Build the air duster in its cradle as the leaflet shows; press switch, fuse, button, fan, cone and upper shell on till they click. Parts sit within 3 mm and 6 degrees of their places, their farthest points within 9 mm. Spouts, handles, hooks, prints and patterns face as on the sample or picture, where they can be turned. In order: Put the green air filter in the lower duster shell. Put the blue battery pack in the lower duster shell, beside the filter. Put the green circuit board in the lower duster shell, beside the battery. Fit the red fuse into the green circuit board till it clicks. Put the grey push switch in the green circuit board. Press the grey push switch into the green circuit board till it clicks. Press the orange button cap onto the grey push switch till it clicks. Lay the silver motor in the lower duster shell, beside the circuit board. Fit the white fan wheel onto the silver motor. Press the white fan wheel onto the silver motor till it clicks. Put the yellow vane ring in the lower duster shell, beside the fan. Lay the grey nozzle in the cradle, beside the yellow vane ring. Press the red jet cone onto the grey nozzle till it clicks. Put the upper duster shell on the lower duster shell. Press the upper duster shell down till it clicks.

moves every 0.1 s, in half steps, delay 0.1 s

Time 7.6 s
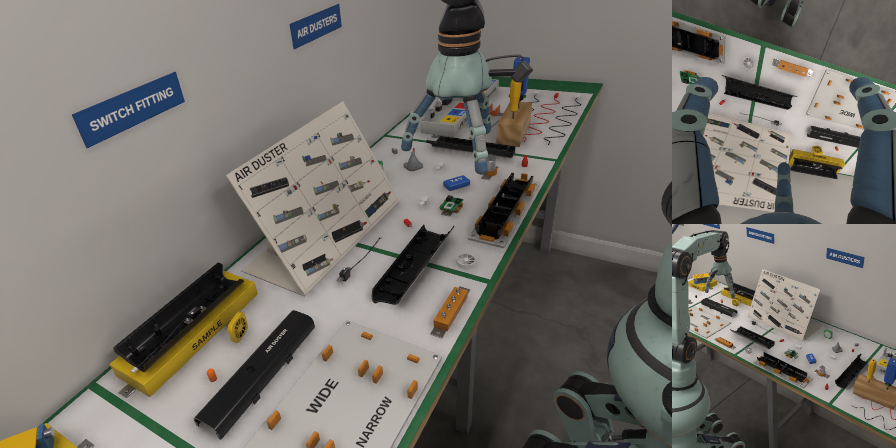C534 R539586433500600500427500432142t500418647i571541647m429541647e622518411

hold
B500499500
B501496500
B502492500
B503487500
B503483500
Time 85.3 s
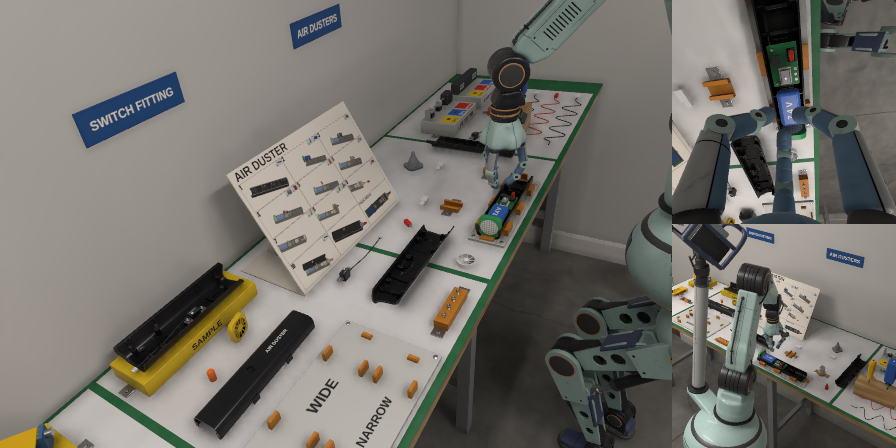C534 R576642497500600501531501405022t500481646i516509647m484510647e641523486

B498526500
B498528500
B498530500
B498532500
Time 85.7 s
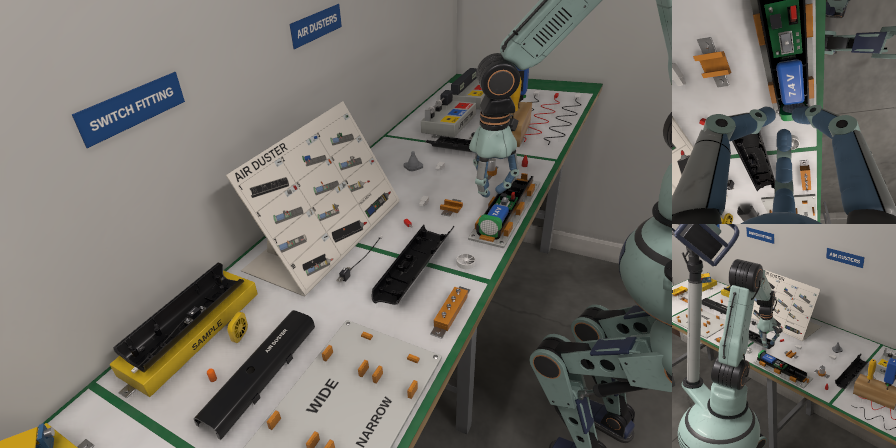C534 R569642489500600501531501405022t500481646i516509647m484510647e633523478

B498534500
B498535500
B498536500
B498538500
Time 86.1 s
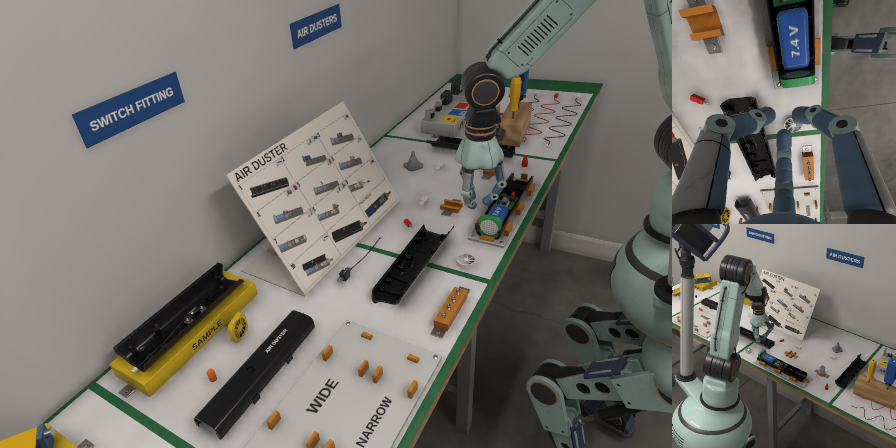C534 R558642477500600501531501405022t500481646i516509647m484510647e623523467

B498538500
B498539500
B497540500
B497540499
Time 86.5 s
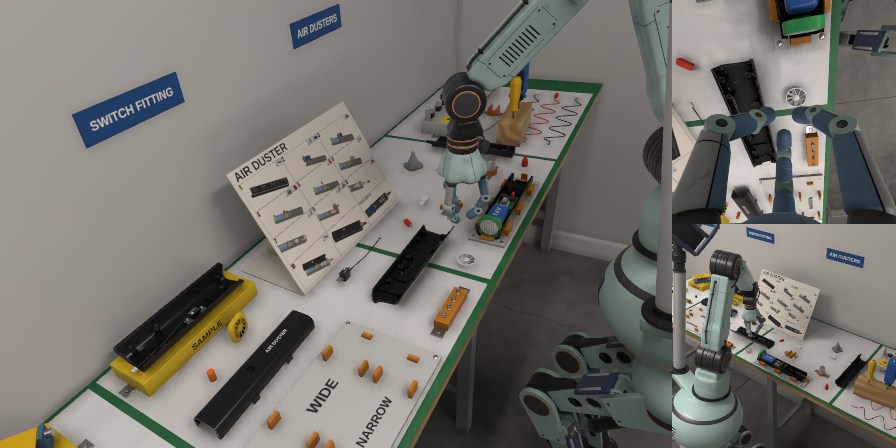C534 R547642466500600501531501405022t500481646i516509647m484510647e611523455

B497540499
B498540500
B498540500
B498539500
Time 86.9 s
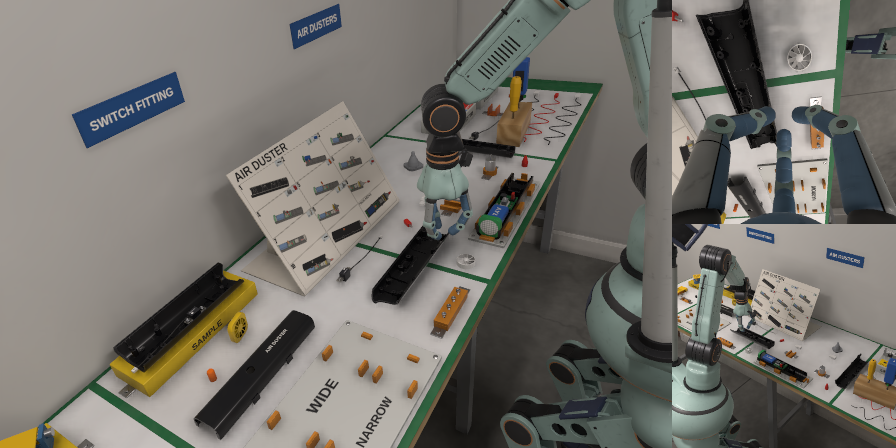C534 R535642453500600501531501405022t500481646i516509647m484510647e599523442

B497539500
B497538500
B498537500
B498536500
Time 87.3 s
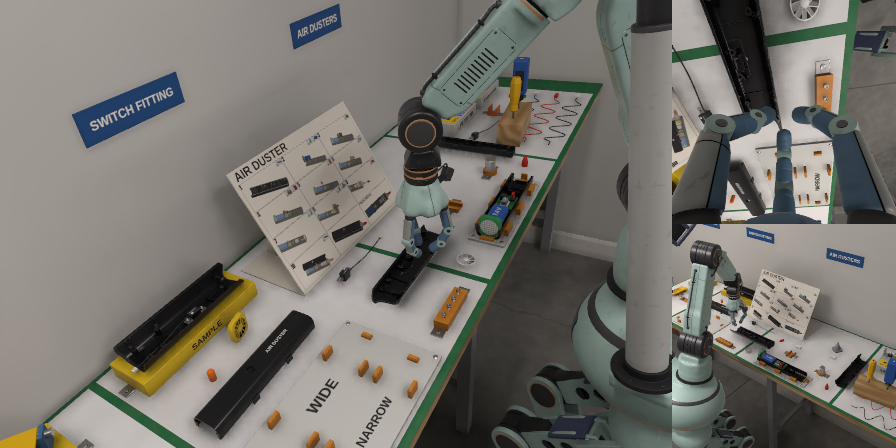C534 R523642440500600501531501405022t500481646i516509647m484510647e588523430

B498535500
B498533500
B498531500
B498529500
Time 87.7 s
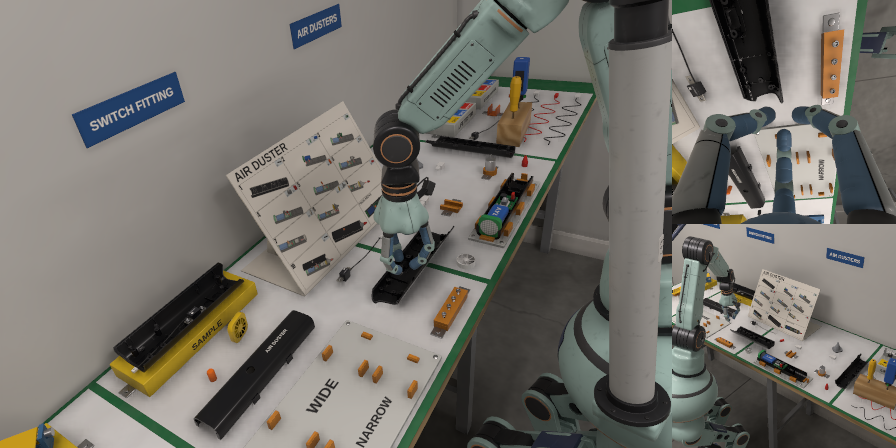C534 R514643431500600501531501405022t500481646i516509647m484510647e577523419

B498527500
B499525500
B499524500
B499521500
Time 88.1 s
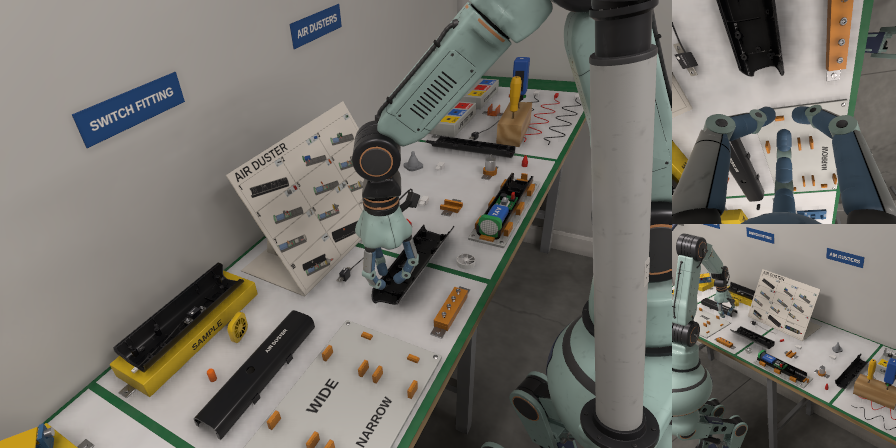C534 R504642421500600501531501405022t500481646i516509647m484510647e569523410

B499518500
B499515500
B499513500
B499511500
